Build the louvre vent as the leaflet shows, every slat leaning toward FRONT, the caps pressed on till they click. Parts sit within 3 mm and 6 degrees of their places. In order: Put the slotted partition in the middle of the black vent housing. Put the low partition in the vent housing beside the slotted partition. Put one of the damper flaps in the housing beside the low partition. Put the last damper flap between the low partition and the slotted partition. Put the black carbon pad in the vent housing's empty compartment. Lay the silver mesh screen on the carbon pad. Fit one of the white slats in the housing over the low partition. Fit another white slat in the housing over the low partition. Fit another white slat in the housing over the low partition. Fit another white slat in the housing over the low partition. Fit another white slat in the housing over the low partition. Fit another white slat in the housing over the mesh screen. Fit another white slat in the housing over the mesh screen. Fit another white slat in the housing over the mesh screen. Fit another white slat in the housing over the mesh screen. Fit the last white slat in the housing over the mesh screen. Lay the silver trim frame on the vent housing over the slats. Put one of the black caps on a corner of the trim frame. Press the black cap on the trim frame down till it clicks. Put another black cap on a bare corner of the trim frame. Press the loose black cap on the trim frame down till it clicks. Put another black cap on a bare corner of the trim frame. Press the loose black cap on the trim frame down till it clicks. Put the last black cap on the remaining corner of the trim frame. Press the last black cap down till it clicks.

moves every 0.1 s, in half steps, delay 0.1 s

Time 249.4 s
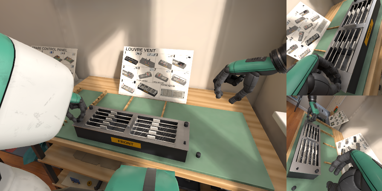C532 R559558343485598512425481563021t514529625i524564625m506564625r491540566l479539559e575558253 L432600367502600501416502446007t515465624i524443626m505442625r490460560l479460554e334564320

R500498498
hold
Lt501485495r500499498l500499498
R495510497500504500500 Lt501492498i499504499m500504499r500500499l500500499
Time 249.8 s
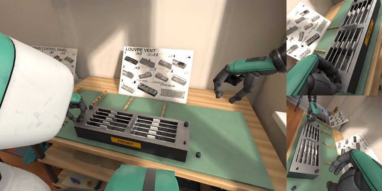C532 R559558343485598512425481563021t514529625i524564625m506564625r491540566l479539559e575558253 L432599368502600502416503446007t515465624i524443626m505442625r490459557l478459552e334564320

R489528494498514498500 L500492498t501500500i500501500m500501500r500500501l500500501
R482546490496524499500 Lt500501500i500499500m500499500
R478562489496530499500 Lt500501499i500498499m500498499r500500501
R474572490495534497500 L500492498t500502499i500497499m500498499
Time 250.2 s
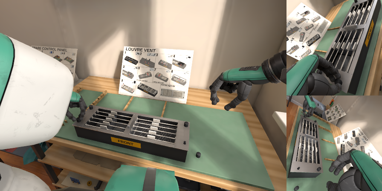C532 R556565342488599512434483573020t514529625i524564625m506564625r491540566l479539559e574558247 L432598368502600502416503446010t515466625i524442626m505441626r490459558l478459553e334563320

R472574490495538497500 L500482498t500503500i500497500m500497500
R474574490495538497500 L496470503500504500500t500508500i500491500m500492500r500500502l500500502
R476576491495538497500 L487458508500510498500t500512500i500487500m500487500r500501504
R479576493495538497500 L478444517501516494500t500514500i500485500m501486500l501502503
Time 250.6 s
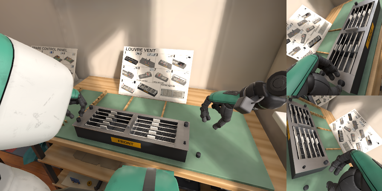C532 R551582340493599510456488589020t514529625i524564625m506564625r491540566l479539559e570557234 L431593368502600502415503447021t515471624i524436625m505435625r490459559l478459554e334562320

R481578493493536497500e488490475 L466434529503522492500l501501504
R487574496495534497500e492490487 L459428536504528489500r500500502l500501502
R494570499495534497500e497490494 L455424539504530489500m500499500r500500502l500500502
R496560499496528499500 L457426537502530490500r500500502l500500502
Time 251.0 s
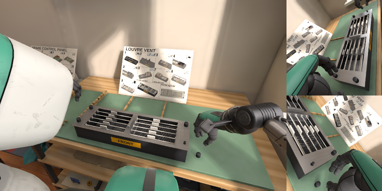C532 R548599339498600507481493598020t514529625i524564625m506564625r491540566l479539559e568555229 L424579375509600503408510463045t515483624i524423625m506423626r490460563l478460557e333561319

R498548498498518498500 L461430534502528490500r500500502
R500532500500508498500 L466440531503524492500r500500502l501500501e515486518
L470448527503520493500
L477458520503516495500r500500501
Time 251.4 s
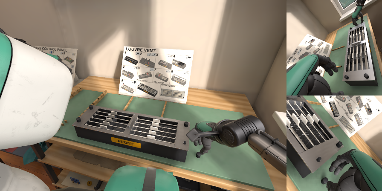C532 R548608339500600505493495600020t514529625i524564625m506564625r491540566l479539559e568553229 L416565382517599502403517482046t515484624i524423625m506423626r490460565l479460559e336558322

L482470515502510498500
L489480510
L495490505
L498498500500500500500
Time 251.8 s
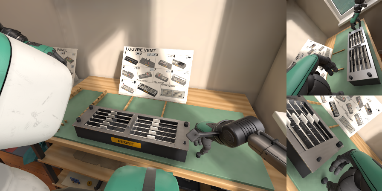C532 R548608339500600505493495600020t514529625i524564625m506564625r491540566l479539559e568553229 L413560385519598502403519488046t515484624i524423625m506423626r490460566l479461559e338557325

L500500500
hold
R500506500500502502500
R502516500500504502500
R504526497
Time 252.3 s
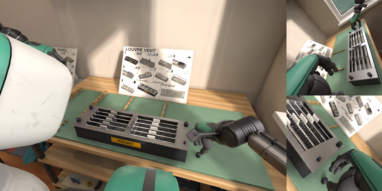C532 R548608339499600506493494600020t514529625i524564625m506564625r491540566l479539559e568553229 L413559385519598502403519488046t515484624i524423625m506423626r490460566l479461559e338557325

R502530498
R500528500
R500522500
R500516500
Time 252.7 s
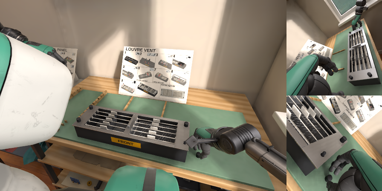C532 R548614339499600505495494600020t514529625i524564625m506564625r491540566l479539559e568553230 L413559385519598502403519488046t515484624i524423625m506423626r490460566l479461559e338557325

R500510500
hold
hold
hold
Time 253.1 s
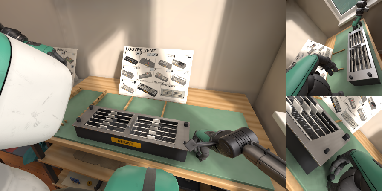C532 R548617339499600505495494600020t514529625i524564625m506564625r491540566l479539559e569553231 L413560385519598502403519488046t515484624i524423625m506423626r490460566l479461559e338557325

Rt501506500i500495500m500496500
hold
Rt500506500i500495500m500496500
Rt500505500i500495500m500496500
Rt500500499i500498500m500495500
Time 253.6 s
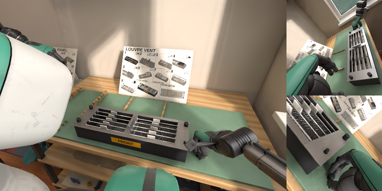C532 R548617339499600506495494600011t515534625i524559626m506561625r491540566l479539559e569553230 L413560385519598502403519488046t515484624i524423625m506423626r490460566l479461559e338557325

Rt500504498i499498499m500499499
Rt501510496i499496498m500498498r500500498l500500499
Rt502516495i499494498m499496498r500500497l501500497
Rm499494498
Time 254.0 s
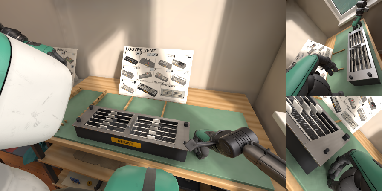C532 R548617339499600506495494600009t515535624i524558625m507560625r491540565l479539559e569553230 L413560385519598502403519488046t515484624i524423625m506423626r490460566l479461559e338557325

R500498500r499500497l501501497
R500490500t501512496i498493497m500493497r499500497
R500480500l500500498
R500466498500498500500r500500497l500500498
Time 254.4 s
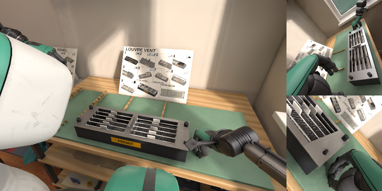C532 R548615339499600506495494600008t515537624i524558625m506560625r490540562l479540555e568553230 L413560385519598502403519488046t515484624i524423625m506423626r490460566l479461559e338557325

R500452498500492500500
R498434500500484500500r500501497l500501498e497508496
R496420501498476500500e502516502
R482422501498472502500
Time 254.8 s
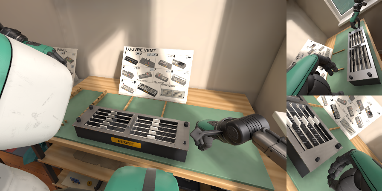C532 R548603339499600506486494599008t515537624i524558625m506560625r490541559l478540553e568553229 L413560385519598502403519488046t515484624i524423625m506423626r490460566l479461559e338557325

R462436500498470502500r500501498l500501498
R445458498500472500500
R441482497500478500500
R451500497498484500500r500501499
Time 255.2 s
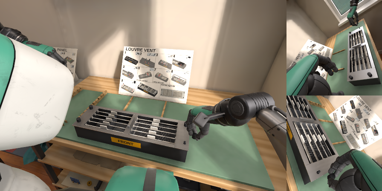C532 R539591339497600505466494594008t515537624i524558625m506560625r490542556l478541551e569556232 L413559385519598502403519488046t515484624i524423625m506423626r490460566l479461559e338557325

R469512498498490502500
R486512500500494502500
R496506501
hold
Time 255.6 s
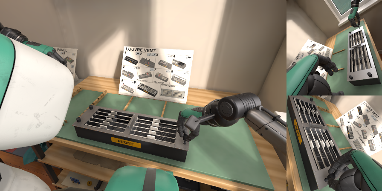C532 R533593339497600504460495591008t515537624i524558625m506560625r490542556l478541551e570556234 L413560385519598502403519488046t515484624i524423625m506423626r490460566l479461559e338557325

hold
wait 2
R501504496510500502500
R503510492521500507500
R501510492 L500498498
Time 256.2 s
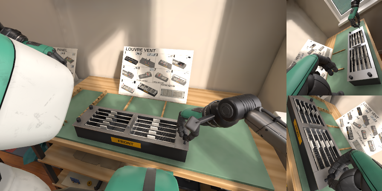C532 R533594339496600507460492591008t515537624i524558625m506560625r490543556l478541551e570556233 L413560385519598502403519488046t515484624i524423625m506423626r490460566l479461559e338557325

R499508496506500501500
R500508500
R500508502
R500510500
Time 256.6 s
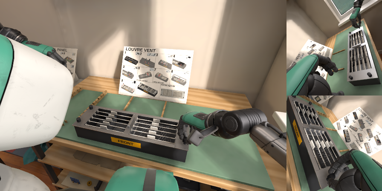C532 R533596338494599515460484590008t515537624i524558625m506560625r490543556l478541551e567555227 L413559385519598502403519488046t515484624i524423625m506423626r490460566l479461559e338557325

R500510498
R500510500
R500506500t501511497m500493496
hold
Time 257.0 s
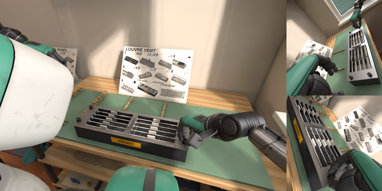C532 R533598338494599514460484590008t515536624i524558625m506560625r490543556l478541551e567555227 L413559385519598502403519488046t515484624i524423625m506423626r490460566l479461559e338557325

R500502500
hold
hold
Rt500506498i499497499m500497499
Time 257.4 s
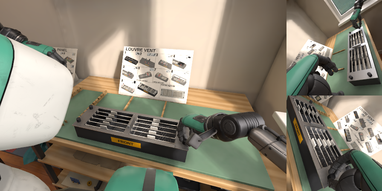C532 R533598338494599515460484590008t515536624i524558625m506559624r490543556l478541551e567555227 L413559385519598502403519488046t515484624i524423625m506423626r490460566l479461559e338557325

Rt500500499i500500501m500499500
Rt500499500i500501500m500501500
Rt500498500i500501500m500501500
Rt500498500i500502499m500502499
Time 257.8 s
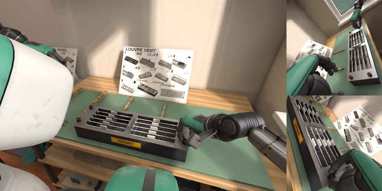C532 R533598338494599515460484590010t515534624i524559626m506560625r490543556l478541551e567555228 L413559385519598502403519488046t515484624i524423625m506423626r490460566l479461559e338557325

Rt500497500i500503500m500503500
Ri500504500m500503500
Ri500502500
R500494500t500498500m500499500
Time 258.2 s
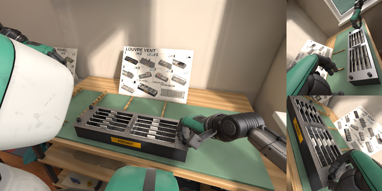C532 R533598338494599514460484590016t515532624i524562625m506563624r490543556l478541551e567555228 L413559385519598502403519488046t515484624i524423625m506423626r490460566l479461559e338557325

R500482500
R500476502494500499500t500498500m500499500r500498502l500499501
R499476506481500495500i500501500m500501500r500498506l501498505
R494482517479500493500m500501501r500500505l500499504
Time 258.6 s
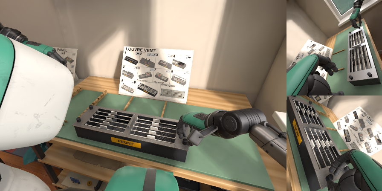C532 R533595338494599513460486591018t514530624i524563625m506562624r490542556l478541551e568555229 L413559385519598502403519488046t515484624i524423625m506423626r490460566l479461559e338557325

R490490530m500501501r500500503l501499506
R490500528m500501501r500500502
R494510513r500500502l501499504
R498516502r500500502l500500502
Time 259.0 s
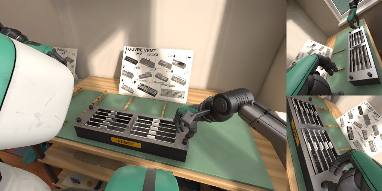C532 R532593343497600503460496591020t514529624i524564625m506564625r490541562l479539557e572556240 L413560385519598502403519488046t515484624i524423625m506423626r490460566l479461559e338557325

R500518498r500500502
R500518498r500500502
R500518500t501499501
R500508500t501498502r500499501
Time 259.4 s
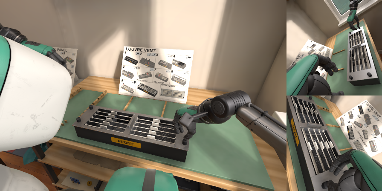C532 R532595343497600504460496591018t514531623i524564625m506564625r490541564l479539559e572556240 L413559385519598502403519488046t515484624i524423625m506423626r490460566l479461559e338557325

R500492500t502498502r500499501
R503484493t502497502
R511488476
R512502470t500500499
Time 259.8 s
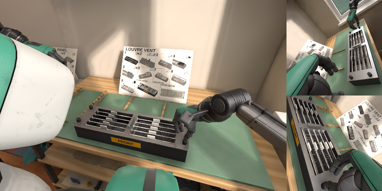C532 R532594342497600503460496591020t515529625i524564625m506564625r490540566l479539559e572556240 L413560385519598502403519488046t515484624i524423625m506423626r490460566l479461559e338557325

R506516483e493502481
R501524496
R500524502
R500518500
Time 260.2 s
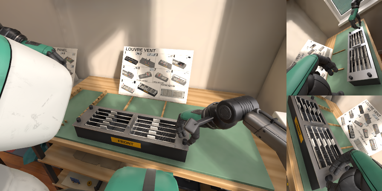C532 R533596339497600504460495591020t515529624i524564625m506564625r490540566l479539559e570556235 L413559385519598502403519488046t515484624i524423625m506423626r490460566l479461559e338557325

hold
hold
hold
hold
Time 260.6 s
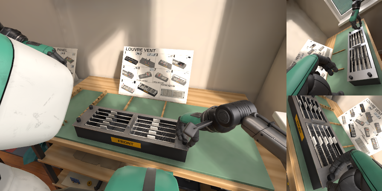C532 R533598339497600503460496591020t515529624i524564625m506564625r490540566l479539559e570556234 L413559385519598502403519488046t515484624i524423625m506423626r490460566l479461559e338557325

Rt500504500i500497500m500495500
R500500500
Rt500504500i500496500m500494499
Rt500504500i500496500m500494499
Rm500495500
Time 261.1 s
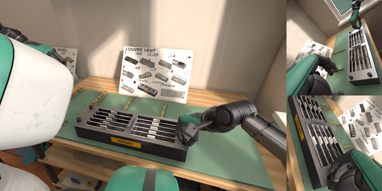C532 R533598339497600503460496591013t516533624i524561625m506559625r490540566l479539559e570556234 L413559385519598502403519488046t515484624i524423625m506423626r490460566l479461559e338557325

Rt499499500i500496500m500501500
Rt500504499i499499500m500498499
Rt500510497i499497499m499496497r500501498l500500498
Rt501513496i499496498m499493497r500500497l501500497
Rt501510497i499497498m500495498
R500498500i499496498m500495498r500500497l501501497
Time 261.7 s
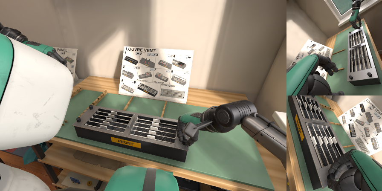C532 R533599339497600503460496591009t515535624i524558625m506557625r490540564l479539558e570556234 L413559385519598502403519488046t515484624i524423625m506423626r490460566l479461559e338557325

R500494500r500500497
R500492500l500500498
R500490500t500510497i499495499m500494498r500500497l500500498
Rt501512497i499494499l500500498
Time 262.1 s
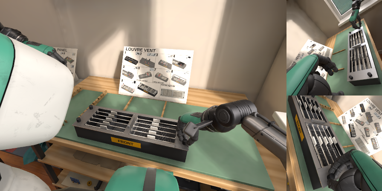C532 R533598339497600503460496591009t516534624i523559625m506557625r491540561l479540555e570556234 L413559385519598502403519488046t515484624i524423625m506423626r490460566l479461559e338557325

Rt501513496i499493498m500493497r500501497l500501498
Rt501514495m499492496l500501498
hold
Rr499501499l500501499
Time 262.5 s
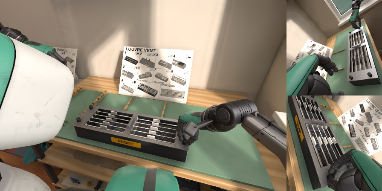C532 R533598339497600503460496591008t516535624i524558625m506557626r491541557l479541552e570556234 L413559385519598502403519488046t515484624i524423625m506423626r490460566l479461559e338557325

Rt500507498i499497499m500497499r500501500
Rt500500501i499500500m501501500r500500501l500500501
Rt500499500i500501500m501502500
Rt500499500i500502500m500502500r500499500
Rt500499499i500502500m500502500
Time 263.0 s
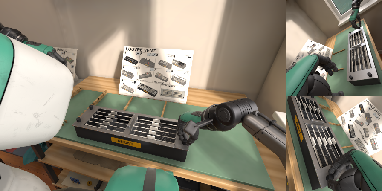C532 R533597339497600504460495591012t515533625i523560626m507558626r491541558l478541552e570556234 L413559385519598502403519488046t515484624i524423625m506423626r490460566l479461559e338557325

R500500500t500498500i500503500m500503500
Rt500492500i500508500m500509500r500500502l501499502
Rt500487500i500513500m500514500r500500506l501498503
Rt500487500i500513500m500515500l500499502
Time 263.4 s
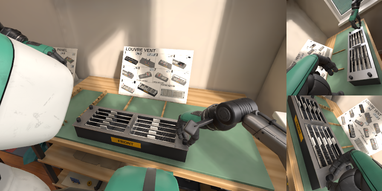C532 R533597339497600504460496591023t515528625i523566626m507565626r491541559l479540553e570556235 L413559385519598502403519488046t515484624i524423625m506423626r490460566l479461559e338557325

Rr500499503l500500502
Rr499500502l500500502
Rr499500502
Rr500500502l500500502
Rr500500502l500500502
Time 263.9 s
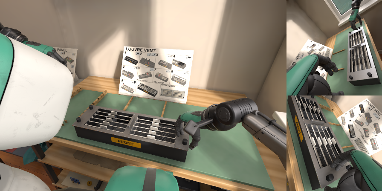C532 R533597339497600503460496591045t515517625i523577626m507577626r490540565l478539557e570556235 L413559385519598502403519488046t515484624i524423625m506423626r490460566l479461559e338557325

hold
Rl500500502
R500492500
R500480500
R504468501500498500500
R514456502502492502500
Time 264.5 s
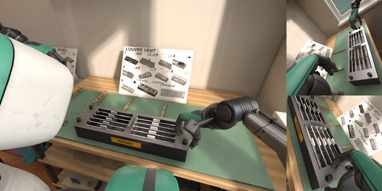C532 R533595339497600504460496591046t515517625i523577626m507577626r490540566l478539560e570556235 L413559385519598502403519488046t515484624i524423625m506423626r490460566l479461559e338557325

R529446504505484503500
R543436506507478503500m500499500
R554430508507474505500
R558424510507470505500
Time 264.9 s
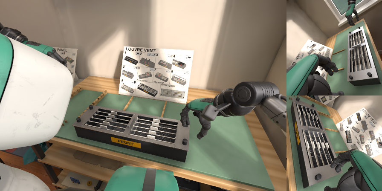C532 R539584340495600506450492586045t515517625i523577626m507577626r490540566l478540560e571556236 L413559385519598502403519488046t515484624i524423625m506423626r490460566l479461559e338557325

R558426510507470505500
R554432510507474505500
R546442507507476505500
R539450506507480503500
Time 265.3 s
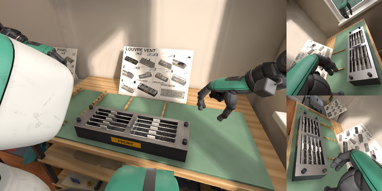C532 R551568342489599510434485573045t515517625i523577626m507577626r490540566l478540560e573558244 L413559385519598502403519488046t515484624i524423625m506423626r490460566l479461559e338557325

R531460506504486501500
R523468505502492502500
R514478502500496500500
hold
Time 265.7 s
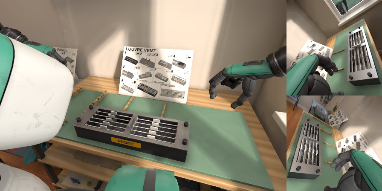C532 R558559343485598513426480564045t515517625i523577626m507577626r490540566l478540560e575558251 L413559385519598502403519488046t515484624i524423625m506423626r490460566l479461559e338557325

R502498500
hold
hold
hold
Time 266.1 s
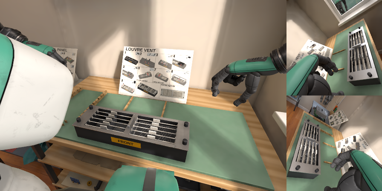C532 R559558343486598513426481564045t515517625i523577626m507577626r490540566l478540560e575558253 L413559385519598502403519488046t515484624i524423625m506423626r490460566l479461559e338557325

hold
hold
hold
hold
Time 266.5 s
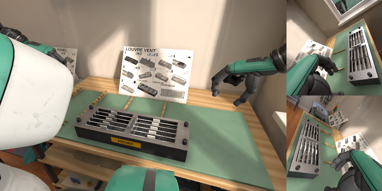C532 R559558343486598512426481564045t515517625i523577626m507577626r490540566l478540560e575558253 L413559385519598502403519488046t515484624i524423625m506423626r490460566l479461559e338557325

hold
hold
hold
hold
